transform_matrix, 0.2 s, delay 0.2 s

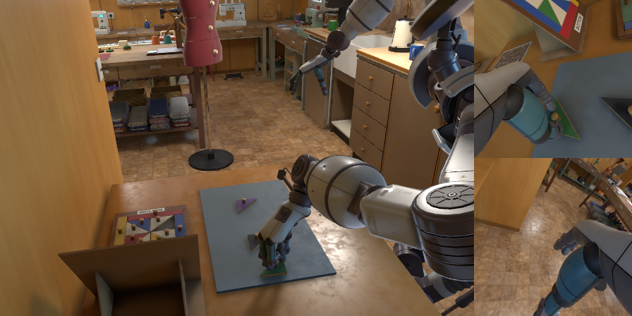R 560 -546 224, 0 0 -100, 100 0 0, 119, tips 21 -14 152, 30 130 154, 6 130 155. L 557 399 41, 0 0 -100, -51 -86 0, 13, tips 21 -35 153, 23 -81 155, 9 -55 93. Base. Camera 433 1197 738, 24 -87 -44, -97 -25 -4
right matrix: 0.000 1.000 0.001 0.560 1.000 0.000 0.000 -0.546 0.000 0.001 -1.000 0.224; gripper: 0.119; thumb: 0.021 -0.014 0.152; index: 0.030 0.130 0.154; middle: 0.006 0.130 0.155
left matrix: 0.859 -0.511 -0.003 0.557 -0.511 -0.859 -0.002 0.399 -0.002 0.004 -1.000 0.041; gripper: 0.013; thumb: 0.021 -0.035 0.153; index: 0.023 -0.081 0.155; middle: 0.009 -0.055 0.093
base: 0.000 0.000 0.000

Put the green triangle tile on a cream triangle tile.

left matrix: 0.859 -0.511 -0.003 0.557 -0.511 -0.859 -0.002 0.398 -0.002 0.004 -1.000 0.041; gripper: 0.002; thumb: 0.021 -0.043 0.153; index: 0.024 -0.073 0.155
